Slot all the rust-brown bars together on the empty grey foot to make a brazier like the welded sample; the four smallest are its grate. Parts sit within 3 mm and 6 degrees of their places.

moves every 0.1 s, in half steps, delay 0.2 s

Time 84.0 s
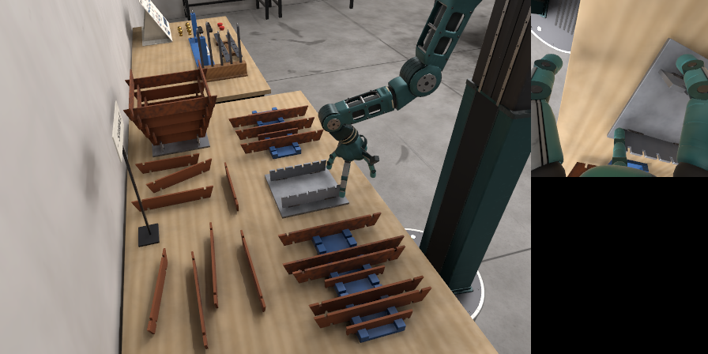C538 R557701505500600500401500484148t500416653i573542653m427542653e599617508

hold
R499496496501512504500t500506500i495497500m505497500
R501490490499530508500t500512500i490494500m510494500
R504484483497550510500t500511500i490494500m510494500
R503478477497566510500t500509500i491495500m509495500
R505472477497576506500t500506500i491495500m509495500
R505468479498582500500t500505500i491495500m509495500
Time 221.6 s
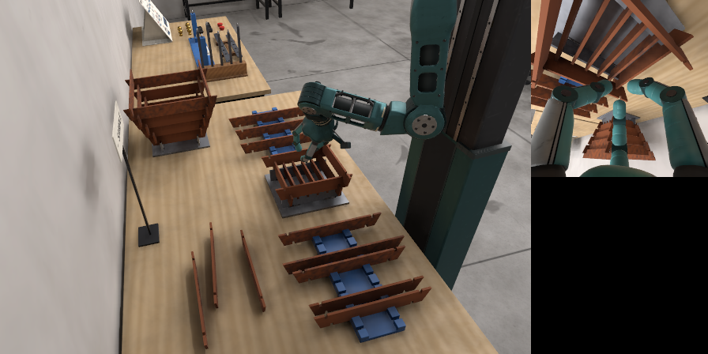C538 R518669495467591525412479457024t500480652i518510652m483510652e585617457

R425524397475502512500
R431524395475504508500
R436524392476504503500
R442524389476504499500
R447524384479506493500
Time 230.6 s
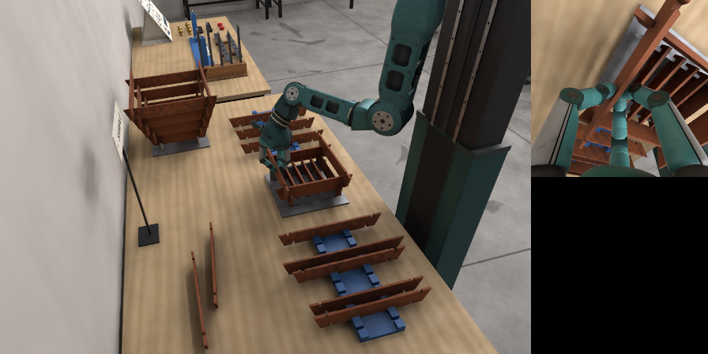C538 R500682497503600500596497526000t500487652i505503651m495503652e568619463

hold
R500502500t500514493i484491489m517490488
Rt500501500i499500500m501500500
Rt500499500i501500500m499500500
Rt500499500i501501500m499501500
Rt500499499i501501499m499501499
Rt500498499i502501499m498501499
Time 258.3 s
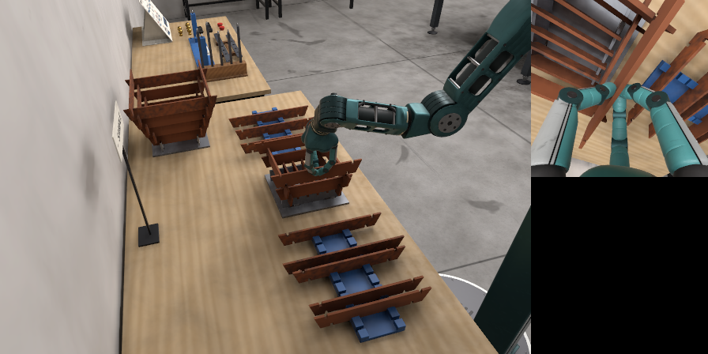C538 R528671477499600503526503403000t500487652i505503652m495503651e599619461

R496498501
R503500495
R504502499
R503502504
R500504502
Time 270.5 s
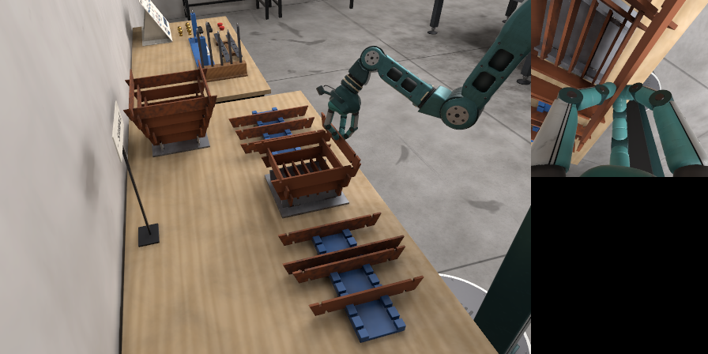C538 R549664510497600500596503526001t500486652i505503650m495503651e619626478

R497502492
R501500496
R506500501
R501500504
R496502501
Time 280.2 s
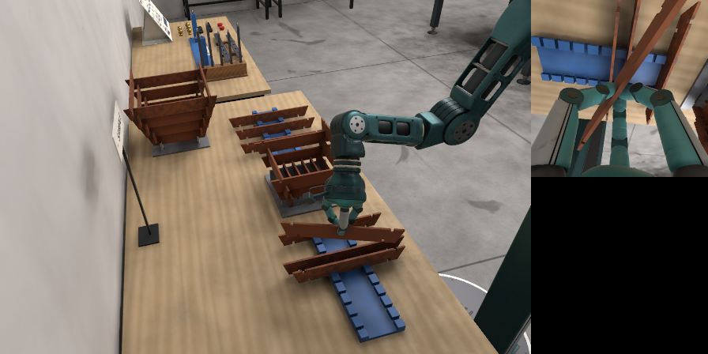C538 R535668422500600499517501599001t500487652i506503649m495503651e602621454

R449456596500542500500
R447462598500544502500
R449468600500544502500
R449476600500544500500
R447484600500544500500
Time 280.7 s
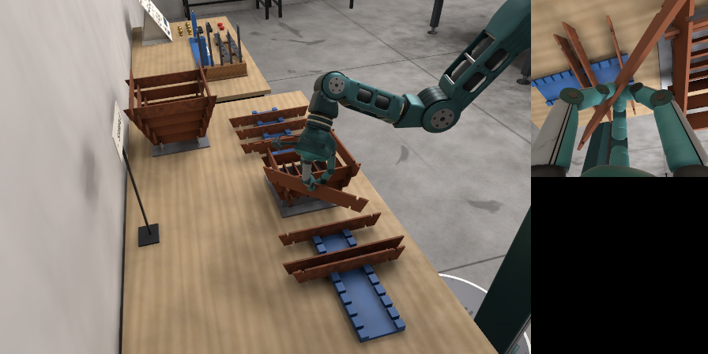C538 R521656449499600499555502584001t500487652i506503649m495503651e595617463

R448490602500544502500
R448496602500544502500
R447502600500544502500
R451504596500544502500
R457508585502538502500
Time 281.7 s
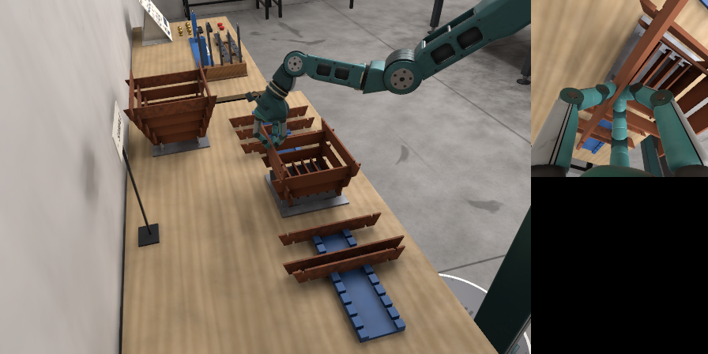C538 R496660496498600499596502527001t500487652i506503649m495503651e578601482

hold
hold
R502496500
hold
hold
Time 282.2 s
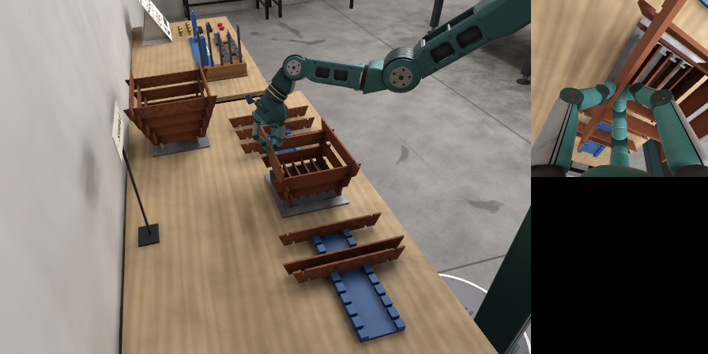C538 R496661496498600500597502526001t500487652i506503649m495503651e577600482

R502496500
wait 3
R502502500
R502508500498498500500
R502510500
R500508500500500500500
R500510498
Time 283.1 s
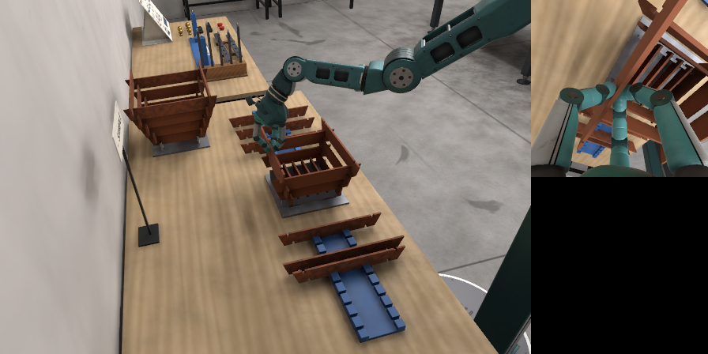C538 R496663496498600499596502526001t500487652i506503649m495503651e577600482

R500512498
R502508502
R503502508
R501498504
R498500498
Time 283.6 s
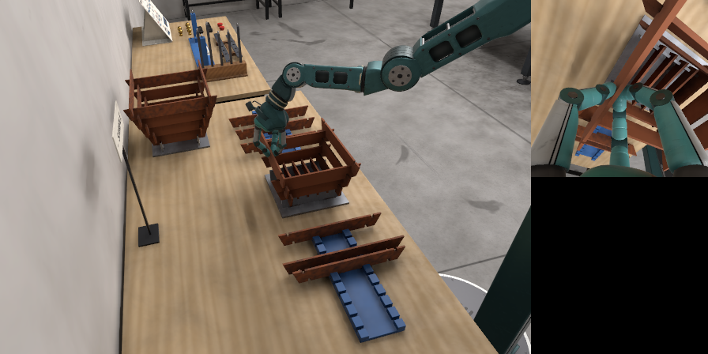C538 R496667496498600499596502527001t500487652i506503649m495503651e577599482

R500502498
R504502501
R504504501
R502506500
hold
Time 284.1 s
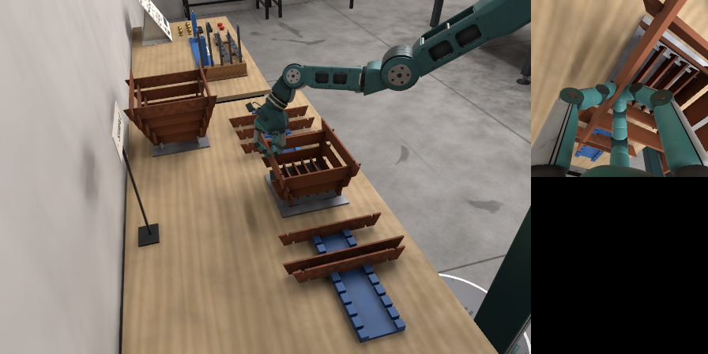C538 R496668496498600499596502527001t500487652i506503649m495503651e576599483

R502498500
hold
hold
R500500500t500514493i487492491m516491489
Rt500501500i499500500m501500500
Rt500499500i501500500m499500500
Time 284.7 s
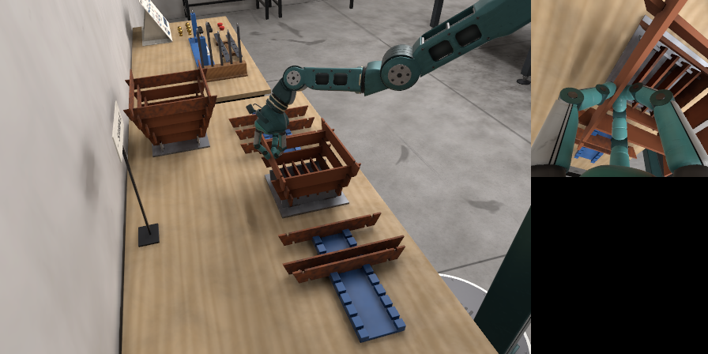C538 R496669496498600499596502526001t500486652i506503649m495503651e576598483

Rt500499500i501501500m499501500
R502502500t500499499i501501499m499501499
Rt500498499i502501499m498501499
Rt500494499i507504501m492505500
R500500500t500494499i507504502m491505500
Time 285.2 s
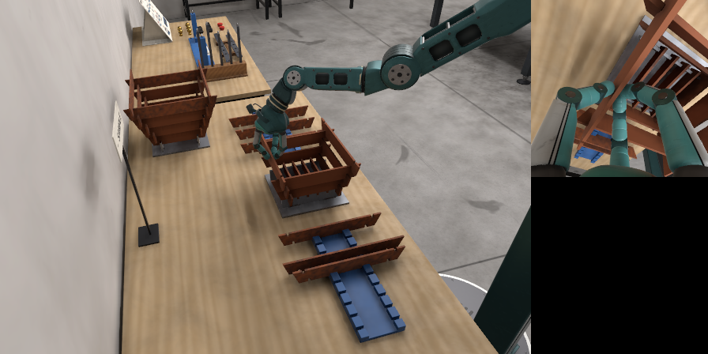C538 R496669496498600499596502527007t500483653i508505649m492504652e576598483

Rt500497500i507504503m492504501
Rt500501500
hold
hold
hold
R500474498500498500500
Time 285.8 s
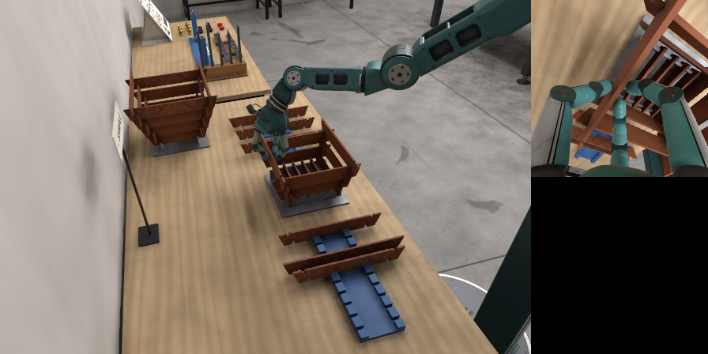C538 R496669496498600499596502526022t500480652i516509652m483510652e576598483

R499448490500492500500
R494452458500470500500
R489468425500448500500
R491478408500434498500
R497486404500428498500
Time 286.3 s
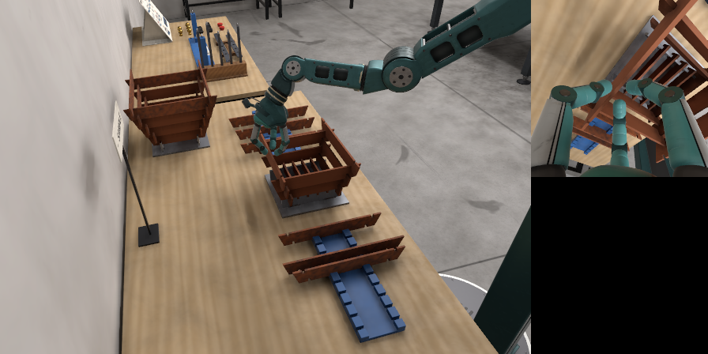C538 R495661490498600499591503542022t500480652i516509652m483510652e576599481

R505492404500426500500
R515494407500424500500
R524494412500424498500
R531494417500424498500
R536496422498422500500
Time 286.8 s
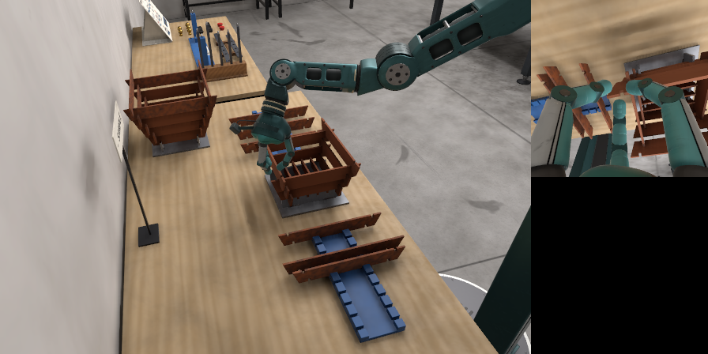C538 R496658464499600499543501590022t500480652i516509652m483510652e570594473

R540498426498422498500
R547500433500422498500
R548502441502420500500
R543508446503420504500
R531512447501422510500
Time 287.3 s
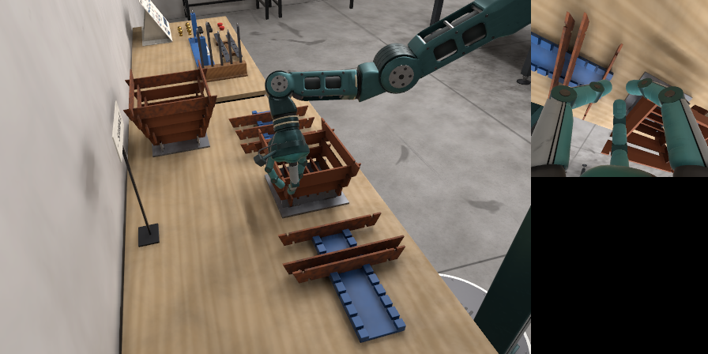C538 R509657442500600499462501593022t500480652i516509652m483510652e568591461

R513518448503424520500
R495522448504424530500
R492524455506424531500
R494524460510424529500
R500524468512422525500
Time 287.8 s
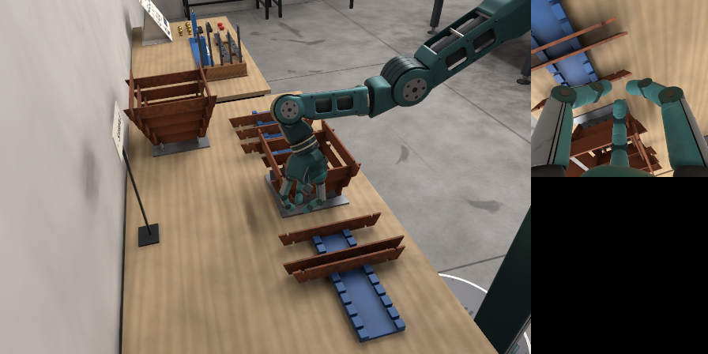C538 R511662429483598497414486549022t500480652i516509652m483510652e570593452

R504522473513420520500
R513522478516420516500
R520522481520420513500
R528524486521420507500
R537524489522420501500
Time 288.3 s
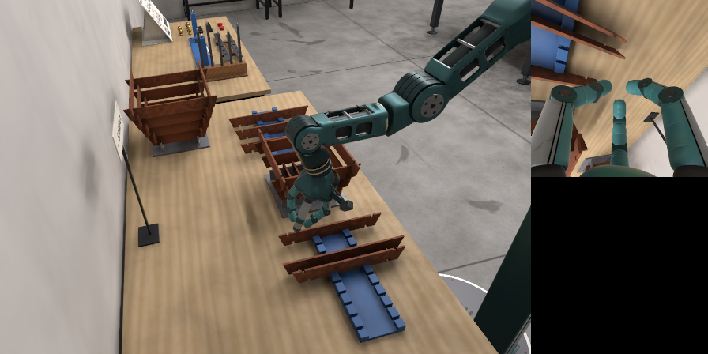C538 R512668421468594490409466476022t500480652i516509652m483510652e576598444

R545524492523420495500
R554524495525422490500
R564524497524424486500
R572526498522426483500
R579528501521432479500
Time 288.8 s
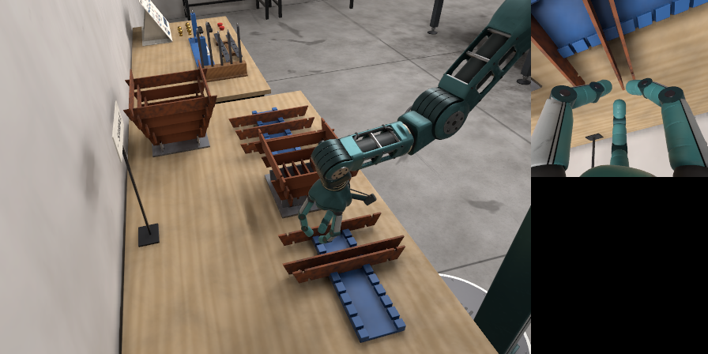C538 R525675419480597489452481414022t500480652i516509652m483510652e586606439

R577528499521436477500
R555532490514440484500
R528534482505446493500
R512536484502462498500
R507534491500480500500
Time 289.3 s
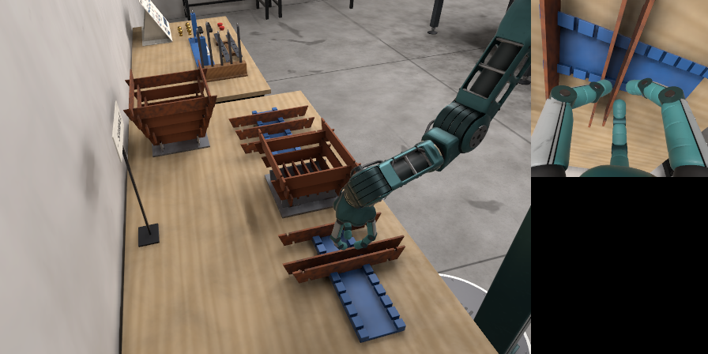C538 R543683418500600500511500401022t500480652i516509652m483510652e598614437

R503520495500492502500
hold
R500502500498500500500
hold
R500500502500500500500
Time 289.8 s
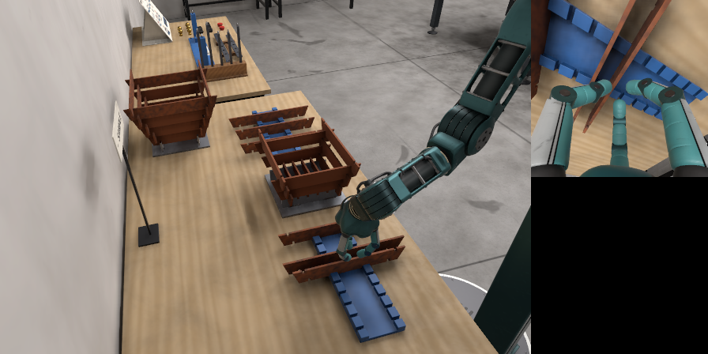C538 R544688416500600500525501403022t500480652i516509652m483510652e601616436

R500500500
R500512500
R500526500
R500530500
R500528500500500500500
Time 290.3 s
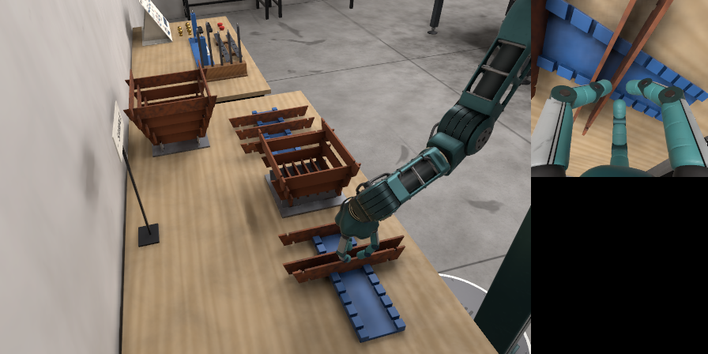C538 R544691416500600500526500403022t500480652i516509652m483510652e601616436

R500524500
R500520500t500502500i498499500m502499500
R500512500t500504500i496498500m504498500
R500506500
Rt500504500i496498500m504498500
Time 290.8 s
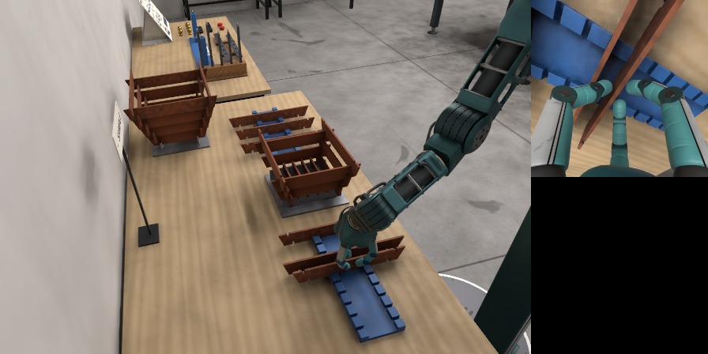C538 R544697416500600500526500403021t500481652i516509652m484509652e598613434

Rt500504500i496498500m504498500
Rt500504500i496498500m504498500
Rt500499500i496498500m504498500
Ri496497500m505497500
R500502500i495497500m500500499
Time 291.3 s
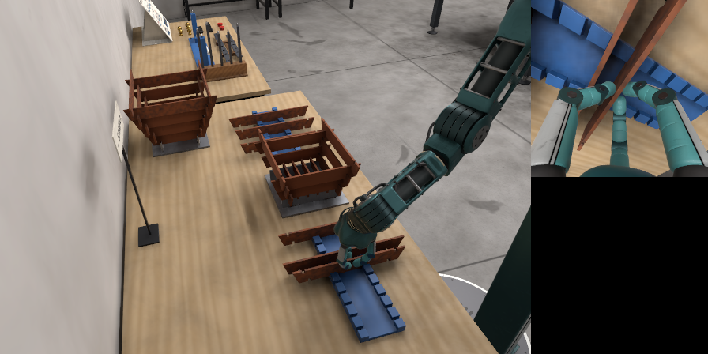C538 R544698416500600500526500403009t500485653i510506653m490506653e598613434

Ri495497500m499501500
Rt500506498i493496496m507496496
Rt500516492i482490486m520489487
Rt500524486i473484475m529483477
R500494500t500525485i471483473m529483475
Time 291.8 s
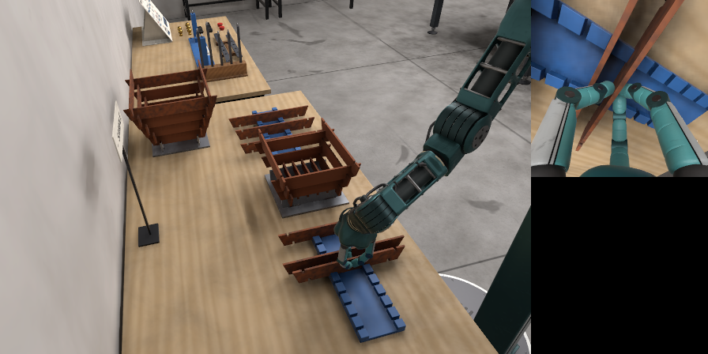C538 R544698416500600500526500403004t500485652i506503653m493504652e598613434

R500472500
R498442502t500524485
R497412506
R496388515
R485386536
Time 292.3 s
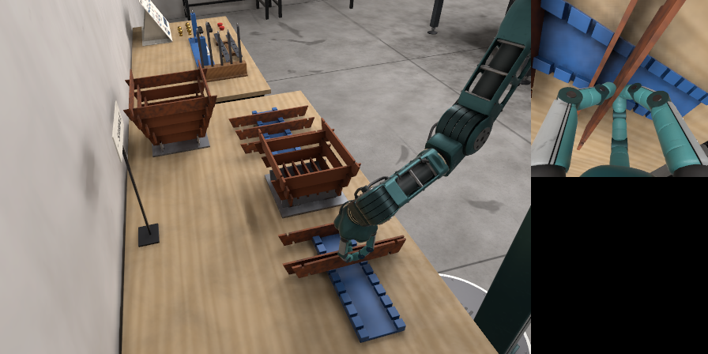C538 R544690417500600500526500403001t500486651i505503652m495503651e600615436

R474398560500498502500
R469420585
R468440601502500500500
R467452612504502499500
R471454613
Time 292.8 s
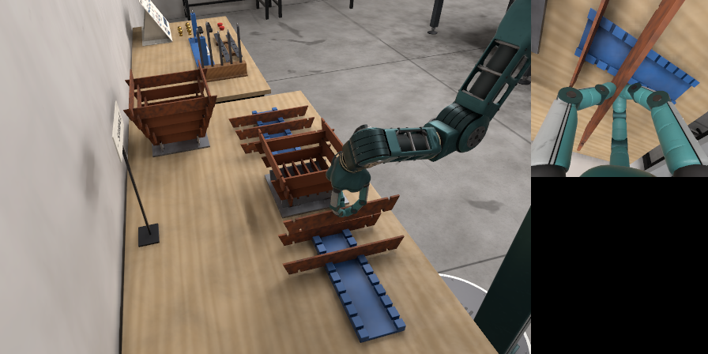C538 R538664432499600500526500404001t500486651i505503652m495503651e602618443

R475454611
R477458608
R481466598504500501500
R487476583
R493498553
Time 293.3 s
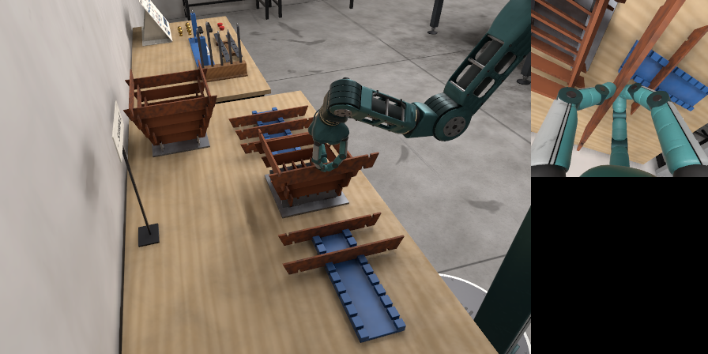C538 R531653463500600501526501403001t500486651i505503652m495503651e597618455

R496516529
R499516510
hold
hold
hold
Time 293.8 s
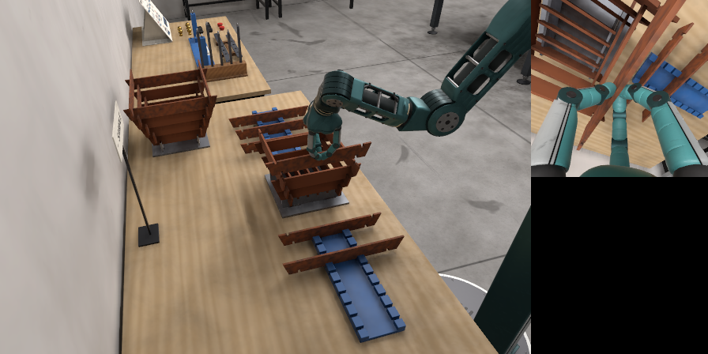C538 R529655473500600502526502403001t500486651i505503652m495503651e596618460

R502502500
R500506500498500502500
R500508500
R502510500
R504512501
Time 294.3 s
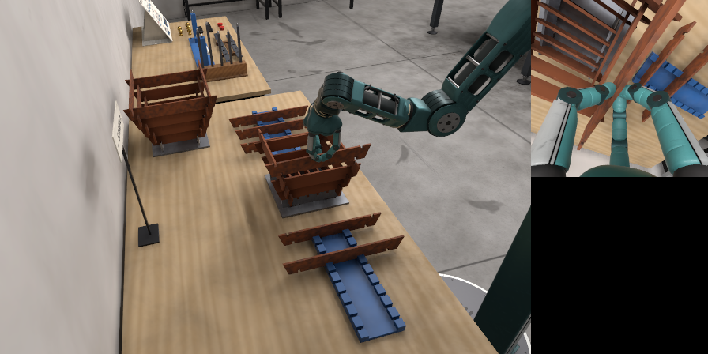C538 R529657473499600502526502403001t500486651i505503652m495503651e597618460

R502514502
R500508498
R497502494
R496498499
R499500504
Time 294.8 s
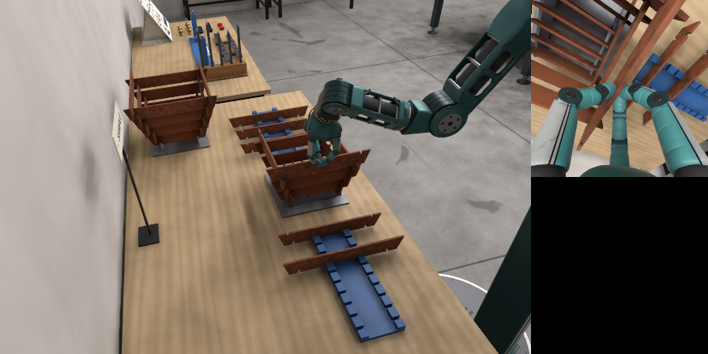C538 R529660473499600502526502403001t500486651i505503652m495503650e598619460

R500500502
R501502496
R501504496
R502506500
R502504500
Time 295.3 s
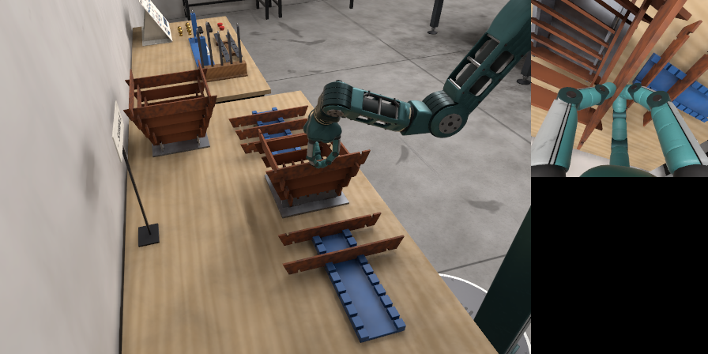C538 R529662473499600502526502403000t500486651i505503651m495503651e598619460

hold
hold
R500500500t500513494i484491489m516491490
Rt500499500i499500500m501500500
Ri501500500m499500500
Rt500499499i501501499m499501499
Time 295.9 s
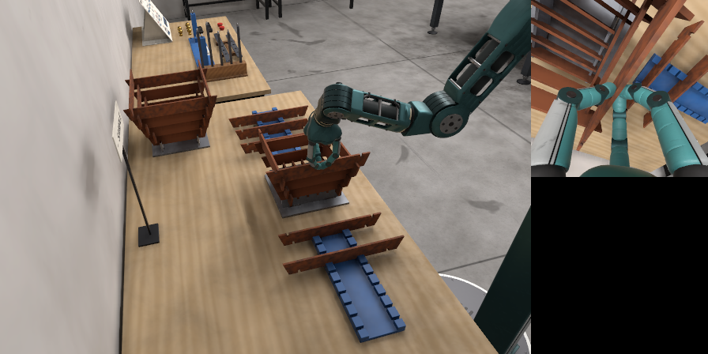C538 R529663473498600502526502403001t500486651i505503652m495503651e599619460

Rt500499499i501501499m499501499
Rt500498499i502501499m498501499
Rt500494500i509505500m492505501
Rt500494501i511506501m490506502
Rt500497501i509505501m492504502
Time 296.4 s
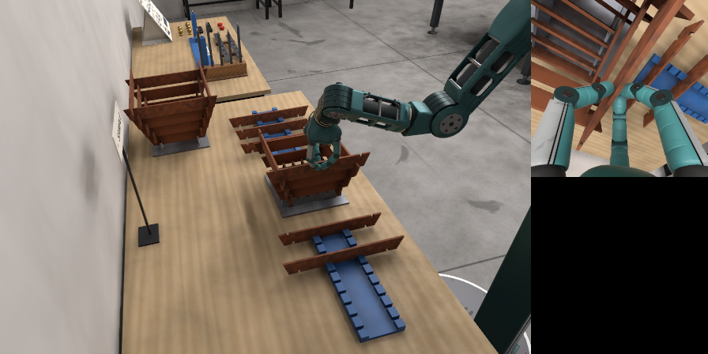C538 R529663473498600502526502403007t500483651i508505652m492505651e599619460

Rt500501501i504502501
Rt500503500
Rt500502500i499500500
hold
hold
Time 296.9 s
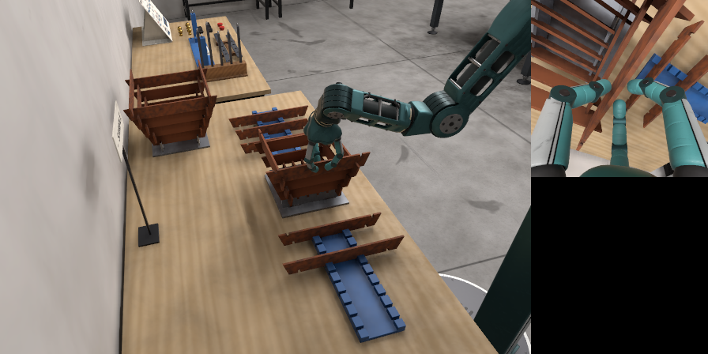C538 R529663473498600502526502403024t500479652i518510653m483510652e599619460

R500474500
R501454494
R509470464
R521502430498500498500
R526532412
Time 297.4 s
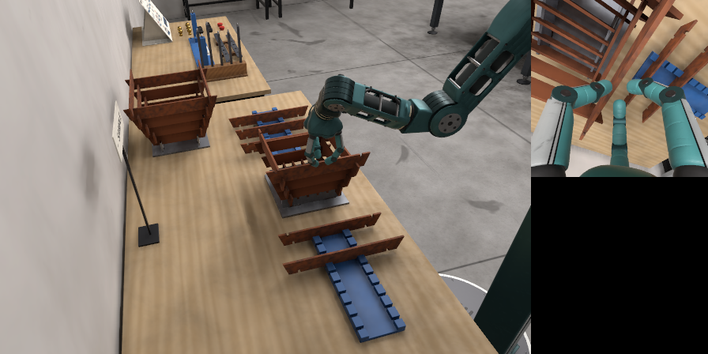C538 R529657472498600502525502403023t500480652i517510652m483510652e598619460

R523554408498500498500
R518578429
R512594454498500498500
R507592477
R503580490
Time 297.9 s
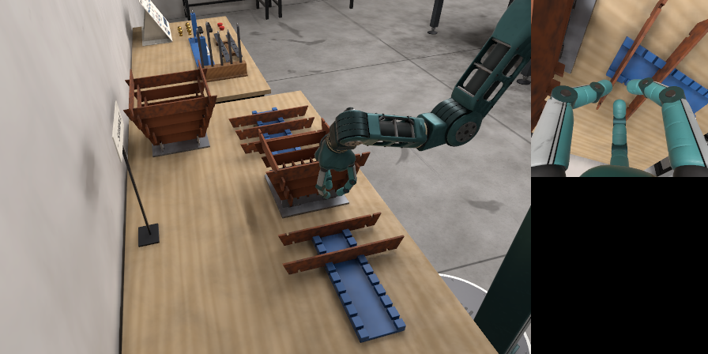C538 R535671450500600501526501403023t500480652i517510652m483510653e602620453

R502562498
R500544500
R500522500
R500506500
hold
